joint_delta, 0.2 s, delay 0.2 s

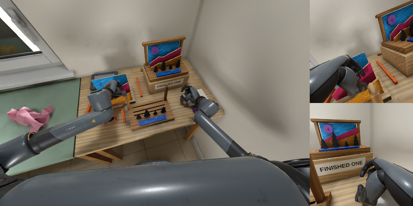R joints -11 37 -24 108 -1 -21 81, 548 -210 48, 40 57 -72, 91 -37 20, 11, tips 18 27 108, 26 65 109, 6 44 75, -13 41 66. L joints 18 61 -53 124 -3 -59 98, 543 159 119, 29 -22 -93, -94 -25 -23, 18, tips 17 -29 124, 25 -64 125, 6 -64 125, -13 -40 67. Torso joints 637. Base. Head -4 57. Camera 119 -5 638, 54 -4 -84, -8 -100 0

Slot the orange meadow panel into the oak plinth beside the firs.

R500500500500500500500501t500500500i500500500m500500500r500500500 L499494491490500500491501t500500500i500500500m500500500r500500499 B500500500
